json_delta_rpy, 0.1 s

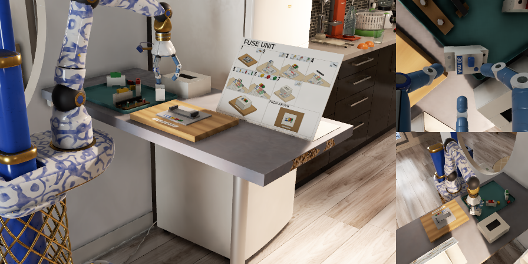R 474 -30 104, 0 0 -100, 95 30 0, 61, tips 0 -38 147, 33 19 147, -33 19 146. Base. Camera -803 -1394 614, 68 63 -37, 68 -73 1

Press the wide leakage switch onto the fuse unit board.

{"arm": {"position": {"x": 2.1, "y": 1.9, "z": -2.2}, "rotation": {"roll": -1.8, "pitch": 1.2, "yaw": -0.1}}}
